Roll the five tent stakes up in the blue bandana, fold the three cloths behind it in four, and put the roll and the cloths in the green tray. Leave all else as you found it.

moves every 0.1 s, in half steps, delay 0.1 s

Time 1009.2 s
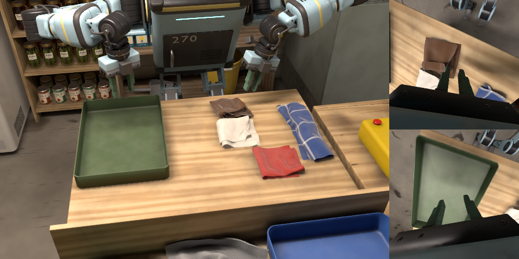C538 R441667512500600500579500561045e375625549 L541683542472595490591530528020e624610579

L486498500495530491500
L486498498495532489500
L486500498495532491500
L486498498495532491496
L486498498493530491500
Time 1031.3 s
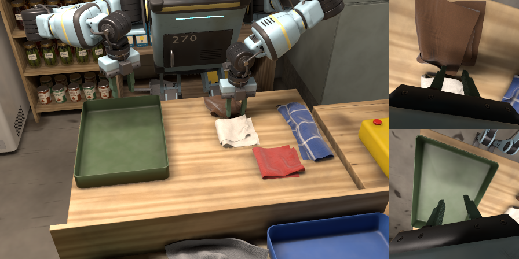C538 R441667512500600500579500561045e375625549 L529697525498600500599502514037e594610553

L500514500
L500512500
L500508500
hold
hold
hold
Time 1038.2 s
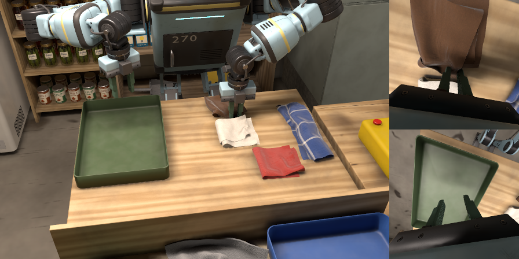C538 R441667512500600500579500561045e375625549 L529700525499600499599502514016e593612552

hold
hold
L500502500500500500494
hold
L502502500500500500494
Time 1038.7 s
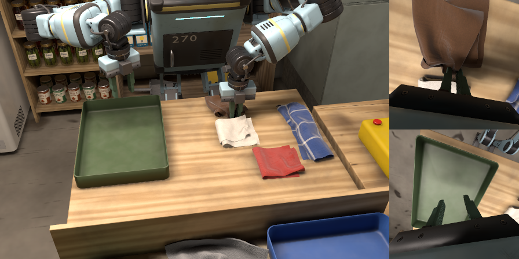C538 R440667512500600500579500561045e375625549 L529700525498600500599502514009e593612552

hold
hold
hold
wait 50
L501492504500498502500e501490504
L501480506499496504500
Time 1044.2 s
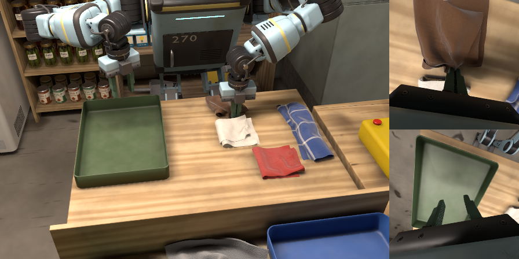C538 R440667512500600500579500561045e375625549 L529700525498600500599502514003e593612552

L501474508499494504500
L501476510499492504500
L502480512497488510500
L504484517496486514500
L507488519498484516500
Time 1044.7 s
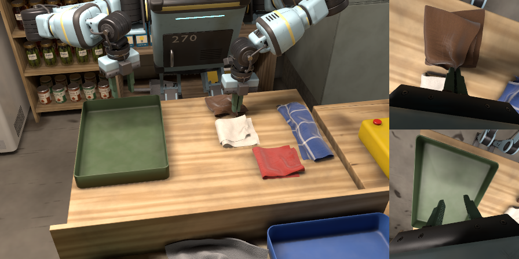C538 R440667512500600500579500561045e375625549 L529694528492600498597509522003e598609556

L507490519498484516500
L506496517496486514500
L506502517494490511500
L506506515496492512500
L506508515496490512500e526502520
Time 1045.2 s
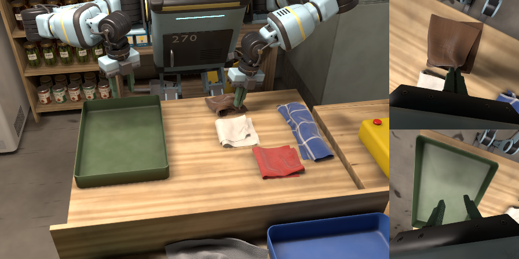C538 R440667512500600500579500561045e375625549 L531693533479598492592522533003e608609562

L506510515496490512500
L506506513497492510500
L503504508497496506500
hold
L500500500
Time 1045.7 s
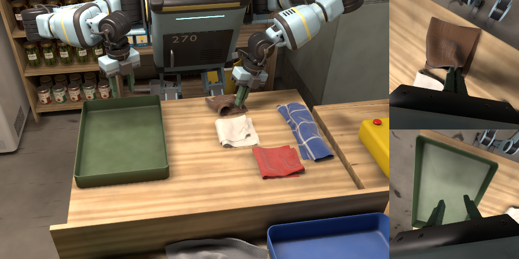C538 R441667512500600500579500561045e375625549 L532694536472595488587531538003e613611567

hold
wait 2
L502504502499496504500
L505506505497494508500
L507506505495496509500
L505506505497496508506
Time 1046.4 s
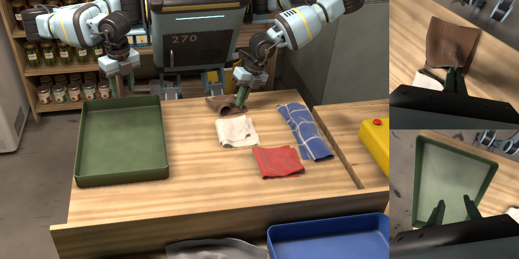C538 R440667512500600500579500561045e375625549 L533695537470594486585533540003e615612568

hold
L502502502500500502511
hold
L504500503
L508498503
